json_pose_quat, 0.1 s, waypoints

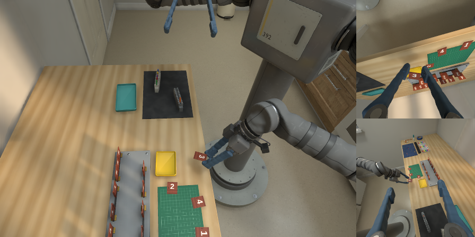R 408 -134 405, 53 58 -62, 75 -66 3, 124. L 499 107 84, 46 -29 -84, 80 55 24, 34. Camera 838 319 749, -42 -48 -77, -78 63 4
{"right": {"position": [0.408, -0.134, 0.405], "rotation": [0.168, -0.817, -0.377, -0.403], "gripper": 0.124}, "left": {"position": [0.499, 0.107, 0.084], "rotation": [0.280, 0.472, 0.836, -0.013], "gripper": 0.034}}

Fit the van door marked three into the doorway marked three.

{"left": {"position": [0.539, 0.089, 0.111], "rotation": [0.325, 0.663, 0.671, 0.068], "gripper": 0.030}}
